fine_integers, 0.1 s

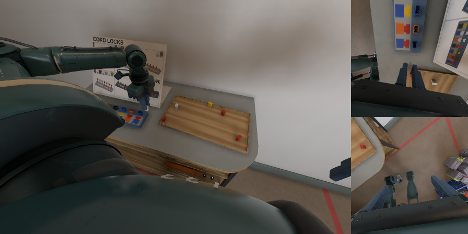R 343 -176 1032, 0 0 -100, 0 -100 0, 110. L 344 426 873, -1 -1 -100, 97 23 -1, 13. Base. Head 40 48. Camera 90 50 1281, 52 43 -74, 64 -77 0
34312,-17639,103188,-31407,3,3,11000,34361,42616,87314,19462,24605,-240,1287,0,0,0,6905,8374

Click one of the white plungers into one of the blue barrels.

34326,-17643,103183,-31415,1,-1,11000,31976,48844,87253,18918,25007,-188,0,1,0,0,6903,8374
